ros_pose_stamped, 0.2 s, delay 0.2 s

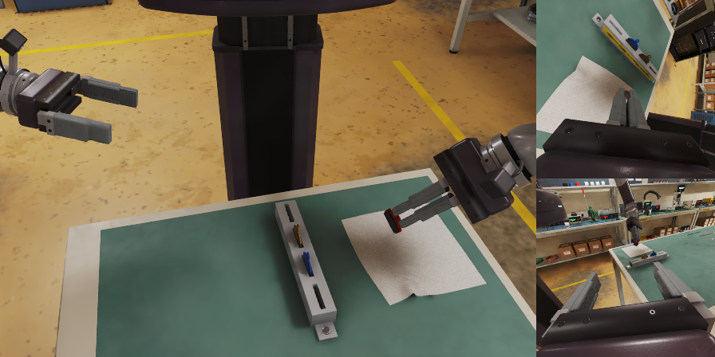R 314 -225 152, 17 97 -17, 98 -15 10, 94. L 449 176 73, -6 -73 -68, -74 -43 52, 7. Base. Camera 904 -14 556, -74 1 -67, 2 100 -1
right_pose: {position: {x: 0.3140, y: -0.2247, z: 0.1523}, orientation: {x: -0.558, y: -0.522, z: -0.514, w: 0.389}}
right_gripper: {position: 0.0940}
left_pose: {position: {x: 0.4493, y: 0.1758, z: 0.0728}, orientation: {x: 0.834, y: -0.382, z: 0.135, w: 0.375}}
left_gripper: {position: 0.0072}
base: {forward: 0.0000, left: 0.0000, turn_left: 0.000}

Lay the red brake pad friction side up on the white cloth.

right_pose: {position: {x: 0.3140, y: -0.2246, z: 0.1523}, orientation: {x: -0.558, y: -0.522, z: -0.515, w: 0.389}}
left_pose: {position: {x: 0.4455, y: 0.1740, z: 0.0663}, orientation: {x: 0.758, y: -0.474, z: 0.239, w: 0.378}}
left_gripper: {position: 0.0056}
base: {forward: 0.0001, left: 0.0001, turn_left: 0.000}
